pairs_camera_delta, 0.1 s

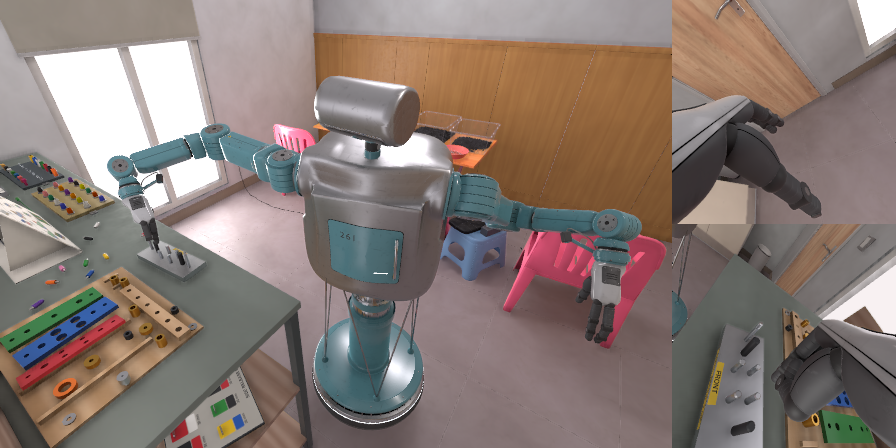R -537 47 987, 6 86 50, 53 40 -75, 0, tips 21 44 80, 17 48 125, 6 44 74. L 589 218 782, 2 83 56, 33 -53 78, 96, tips 15 12 123, 21 -106 124, 4 -106 125. Base. Camera 676, -1 -83 -56

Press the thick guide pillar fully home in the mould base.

R: position x=-3 y=+5 z=-21 rotation rx=+4.0 ry=-1.4 rz=+2.0 thumb thumb_x=+0 thumb_y=+0 thumb_z=+1 index index_x=+0 index_y=+0 index_z=+0 middle middle_x=+0 middle_y=+0 middle_z=+0 | L: position x=+0 y=+0 z=+0 | base forward=+0 left=+0 turn_left=+0.0
